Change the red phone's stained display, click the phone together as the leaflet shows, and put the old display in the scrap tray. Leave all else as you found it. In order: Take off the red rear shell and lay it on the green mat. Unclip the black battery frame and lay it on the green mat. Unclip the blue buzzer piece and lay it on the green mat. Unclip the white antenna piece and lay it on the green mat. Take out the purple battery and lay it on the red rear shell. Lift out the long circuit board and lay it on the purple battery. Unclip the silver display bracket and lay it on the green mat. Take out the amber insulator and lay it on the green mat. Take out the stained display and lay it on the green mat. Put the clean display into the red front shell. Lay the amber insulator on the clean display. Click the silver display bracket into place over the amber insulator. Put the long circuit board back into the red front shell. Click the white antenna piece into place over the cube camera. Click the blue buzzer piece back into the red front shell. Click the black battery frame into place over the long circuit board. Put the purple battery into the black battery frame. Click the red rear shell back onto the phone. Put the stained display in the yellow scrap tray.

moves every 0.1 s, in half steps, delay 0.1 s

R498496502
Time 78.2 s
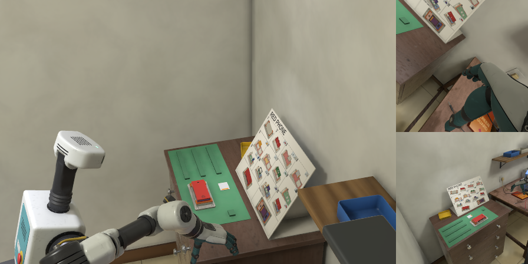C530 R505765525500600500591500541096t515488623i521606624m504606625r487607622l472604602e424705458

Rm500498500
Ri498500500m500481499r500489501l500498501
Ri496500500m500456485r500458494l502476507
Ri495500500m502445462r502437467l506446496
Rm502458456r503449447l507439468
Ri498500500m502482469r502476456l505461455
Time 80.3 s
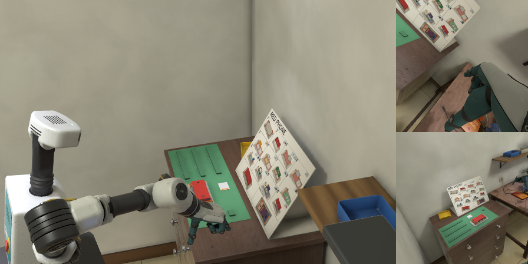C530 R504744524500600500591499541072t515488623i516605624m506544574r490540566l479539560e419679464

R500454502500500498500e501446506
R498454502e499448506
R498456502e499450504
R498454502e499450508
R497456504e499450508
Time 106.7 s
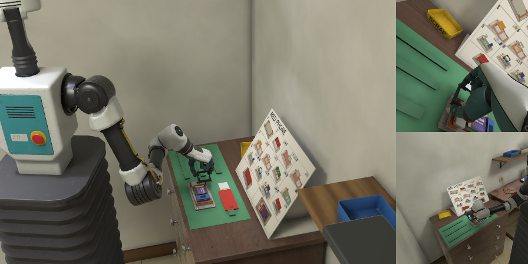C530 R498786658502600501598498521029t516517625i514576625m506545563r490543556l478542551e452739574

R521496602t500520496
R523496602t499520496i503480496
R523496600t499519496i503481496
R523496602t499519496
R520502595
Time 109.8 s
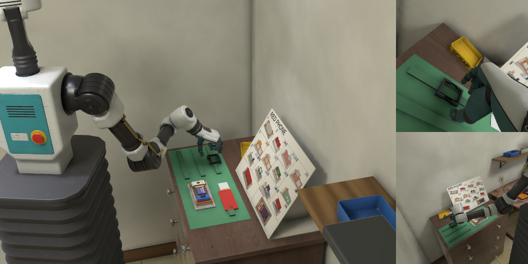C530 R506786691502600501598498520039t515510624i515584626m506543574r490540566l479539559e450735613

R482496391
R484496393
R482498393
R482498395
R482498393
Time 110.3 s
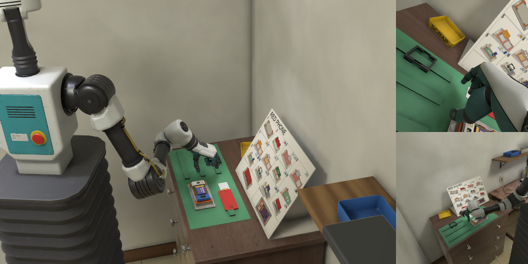C530 R502786662502600501598498520039t515510624i515584626m506543574r490540566l479539559e454739582

R484498395
R484498395
R485498403
R487500414
R490504442
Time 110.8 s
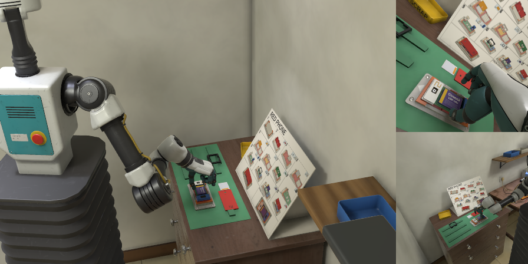C530 R498785635502600501598498520039t515510624i515584626m506543574r490540566l479539559e462727552

R494506469
R495504489
hold
hold
hold
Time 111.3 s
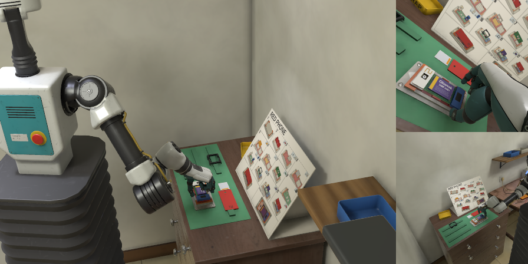C530 R497787628502600501598498520039t515510624i515584626m506543574r490540566l479539559e464721544

hold
hold
R500498500
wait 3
R498506502
R498514502
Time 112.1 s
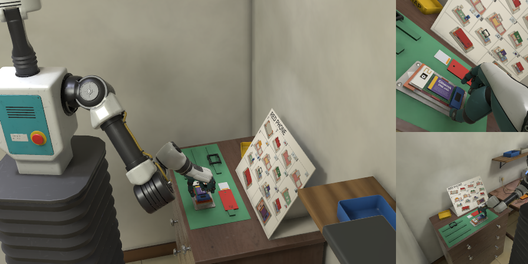C530 R497787628502600501598498520039t515510624i515584626m506543574r490540566l479539559e465720544

R497516504
R497514504
R498510502
R500506502
hold
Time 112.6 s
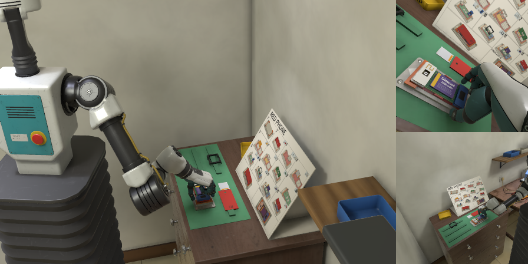C530 R497791628502600500598498520039t515510624i515584626m506543574r490540566l479539559e461723545

hold
R498498502t500505500i500495500
Rt500511500i500489500
Rt500511500i500489500
R498498502t500506500i500489500
Rt501510499i501488498m500500499r500500499l500501499
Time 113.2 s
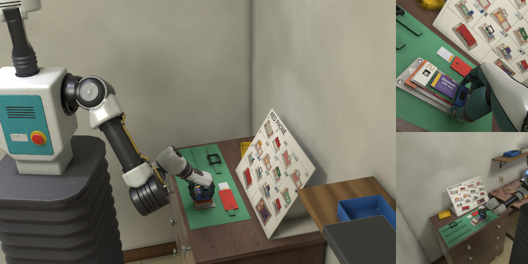C530 R497791628502600501598498520030t515515625i515577626m506543574r490540566l479539559e461723545

Rt502523495i503476494m500500497r500500497l501501498
Rt503533490i505467488l501501497
Rm500500497r500500497
Rt503536490i504465488m500500497r500500497l500500498
Rm500500497r500500497l500500498
Rm500500497r500500497l500500498
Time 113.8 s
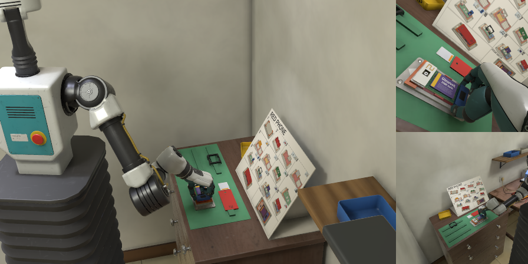C530 R497791628502600501598498520027t515517624i515575625m506543570r490540562l479540556e461723545

hold
R498494500t504536489m500500497r500501497l500501498
R498488500
R498484500
R498480502m500501498r500501498l500501498
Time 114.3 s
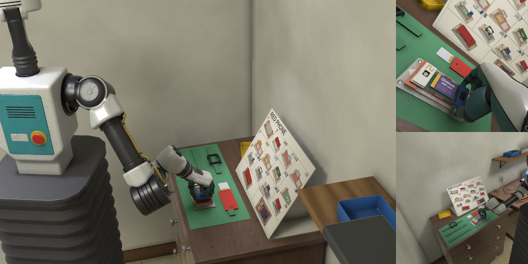C530 R497790628502600501598498520028t515517624i514575625m506543565r490541558l479541553e462723545

R498478502
R497476504
Rt502528493i505472492m500501498r499501499
Rt501519496i504480496l500501499
Rt500517497i503483497r499501499
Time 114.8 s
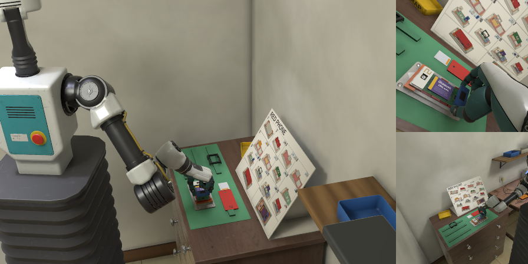C530 R497786628502600501598498520028t515517624i514575625m506545563r490542556l478542551e465720544

R498496502r500501499
R499496504t501519497i502480496r500501500l500499500
R502498514t502520497m500500501
R508498529t502521496
R515498554t502522496i502479495
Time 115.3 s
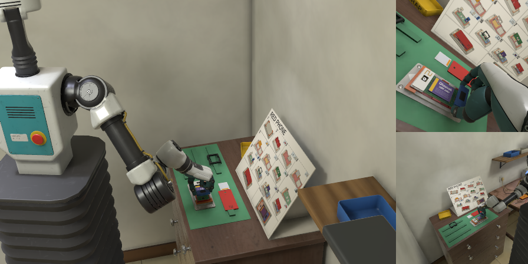C530 R498786630502600501598498520029t514516624i515575625m506545562r490543556l478542550e465721545

R522496580
R527496598
R529496603
R530496607
R530496605t503521496i503480496
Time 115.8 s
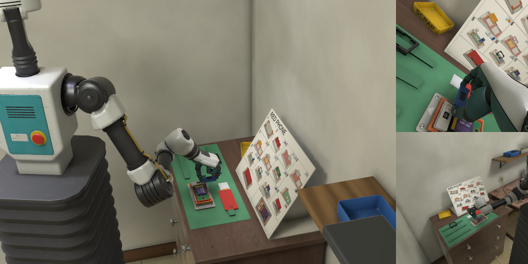C530 R505786652501600500598499520029t514516624i515575625m506545563r490543556l478542550e462732565

R531498603
R527502598
R520522575t502520497i502481496
R514542548
R506542519
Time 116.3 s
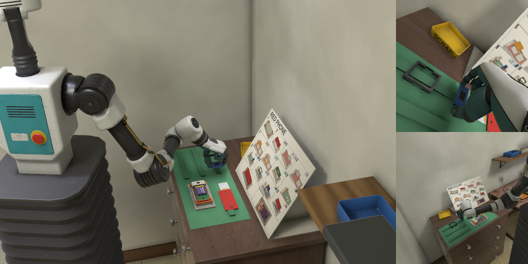C530 R512790677501600500598499520029t515516624i516575626m506545563r490543556l478542550e457737594

R499530504
R498514498
R498504498t501515498i501486498
R498500498t500505499i500495499
Rt500499500i500501500
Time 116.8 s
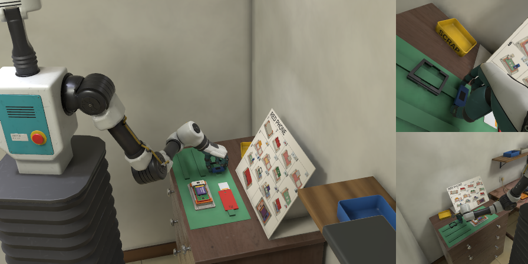C530 R512795678501600500598498521030t515516625i516575626m506545563r490543556l478542550e455737599

Rt500497500i500503500
Rt500494500i500504500
Rt500492500i500507500m500499505r500498504l501499504
Rt500492500m500498507r500499503l501499503
Rt500493500i500503500m500498508r500498507l501498506
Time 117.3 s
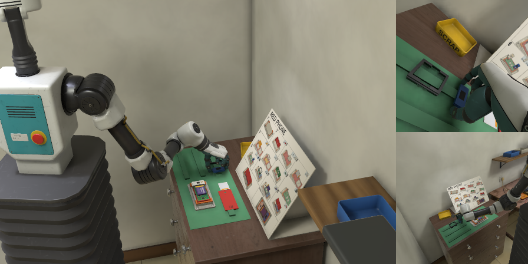C530 R513795678502600501598498520037t515512624i515583626m506544565r490542558l478541552e455737599

Rm500500506r500500504l500499503
Ri500499500m500500504r500500504
Rr500500502l500500502
Rm500500502r500500502
hold
R498498498r500500501l501500502
R496490497r500499501
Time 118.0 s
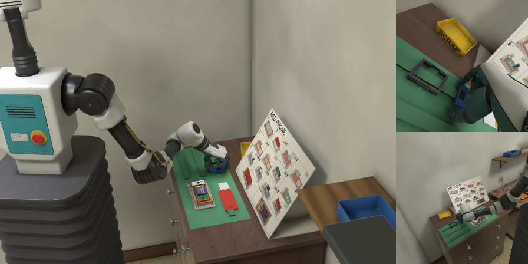C530 R512795678501600501598498520040t515509624i515584626m506543574r490541564l478539558e455737599

R495476495t500498500
R491454489t500502500r500499501
R483444476t500503500
R466458449t500503500
R451480425
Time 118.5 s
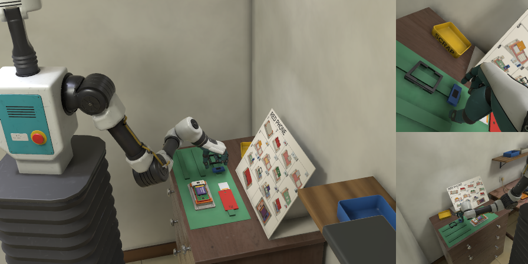C530 R511789676502600501598498520041t515508624i515584626m506543574r490540566l479539560e456737594

R445494414
R443496412
R448496420
R455498431
R468504453
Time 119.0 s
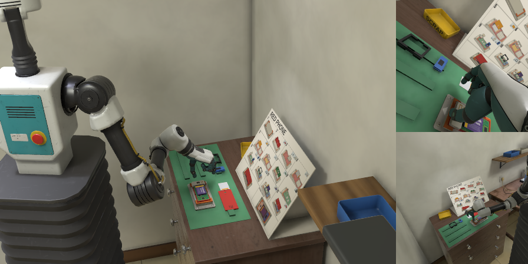C530 R498785654502600501598498520039t515510624i515584626m506543575r490540566l479539560e454737570

R481508473
hold
hold
hold
R498498502
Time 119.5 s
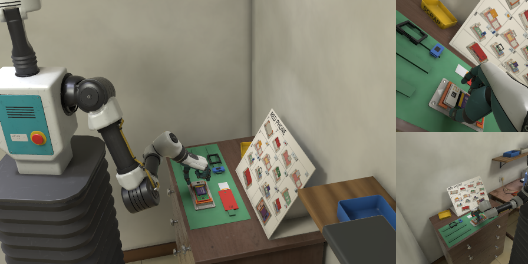C530 R493787647502600501598498520039t515510624i515584626m506543575r490540566l479539560e452736562

R498500502
R498506502
R498512502
R498516502
R498516500
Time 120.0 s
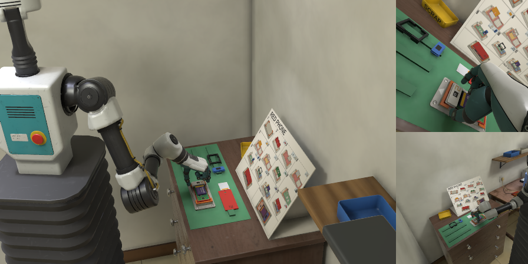C530 R493789647502600501598498520039t515510624i515584626m506543575r490540566l479539560e451737563

R498510502
R500506502
hold
hold
R498498500t500505500i500495500
Rt500511500i500489500
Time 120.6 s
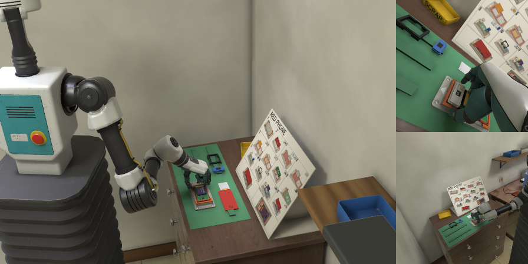C530 R493791647502600501598498520039t515510624i515584626m506543575r490540566l479539560e450737563

Rt500511500i500489500
Rt500510500i500489500
Rt501510499i501488498m500500499r500500499l500500499
Rt502522495i503476494m500500497r500500497l500500497
Rt503533490i505466488l501500497
Ri504467489m500500497r500500497
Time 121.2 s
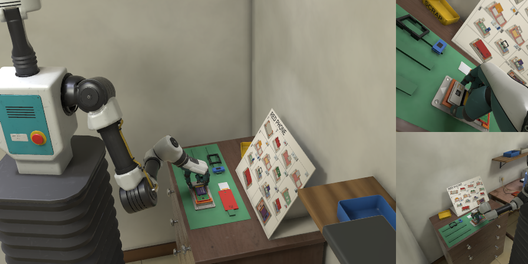C530 R493791647502600501598498520028t515516625i515575626m506543573r490540564l479539558e450737563

Rt503536489i504465487m500500497r500500497l501501498
Rm500500497l500500498
Rm500500497r500500497l500500498
Rm500500497r500500497l500500498
R497492510
R497486510m500500497r500501498l500501498
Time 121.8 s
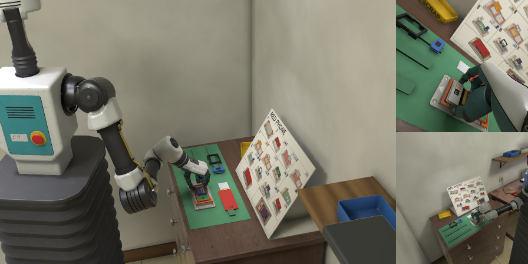C530 R494791646502600500598498519028t517517624i521575626m506544568r490540560l479540554e449737563

R497482510
R495478509
R495476505t506535489m500501498r500501499l500501499
R498478500t511535490i496465487
R500484500
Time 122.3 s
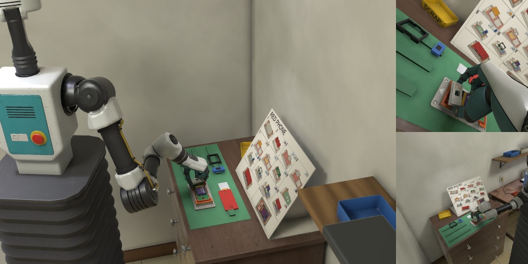C530 R493788647502600501598498520026t510518624i525574626m506544564r490541558l478541552e451737563

Rt513536489i491464486m500501499r499501499
Rt516536489i483465485l500500499
Rt518535488r500501499
R497498504t511534490i500467489r500501499
R500498516t499530492i503474492
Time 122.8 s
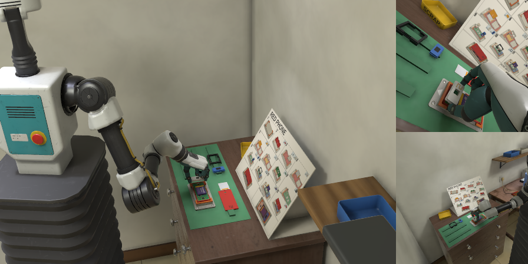C530 R493786647502600501598498520029t521516625i516574626m506545563r490542556l478542551e452736562

R501498534t491526494i503478494
R504498563t490524495i503479495
R505498587t491522496i503479495
R506498606t494521496i503479495
R506500608t496520496
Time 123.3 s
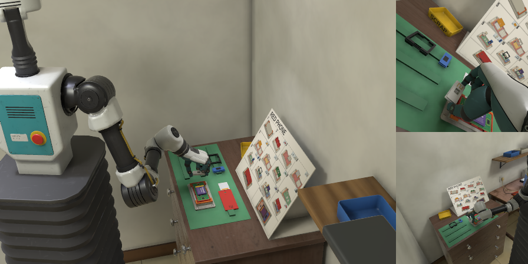C530 R494786659501600501598498520028t523517624i514575626m506545563r490543556l478542551e449740575

R505520587i503480496
R502540561500502500500t498520496
R500542528
R499530506
R498516498t498519497
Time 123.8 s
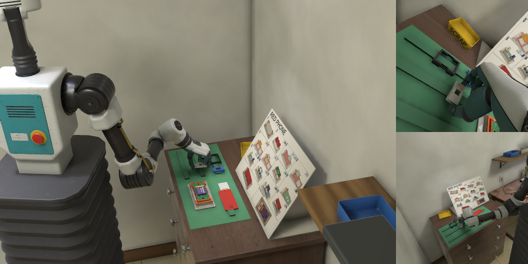C530 R495793679501600500598499519029t519516624i514575626m506545563r490543556l478542551e444741598

R498506498t499514498i503485497
Rt500505499i501495499
Rt501499500i500501500
Rt500497500i499503500
Rt501495500i500504500
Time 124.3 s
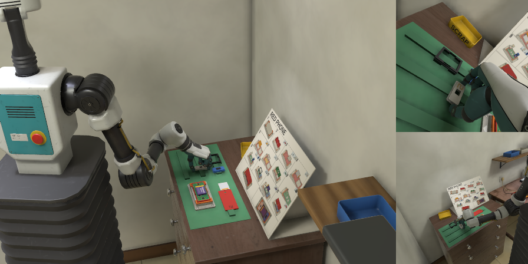C530 R496795679501600500598499520031t518516624i514577625m506545563r490543556l478542551e444741598

Rt499491500i501508500m500499505r500498504l501499504
Rt497491500i501506500m500498507r500499504l500499503
Rt496491500i501503500m500498507r500498507l501498506
Rt496493500i501499500m500500506l500499503
Rt496495500m500500505r500500504
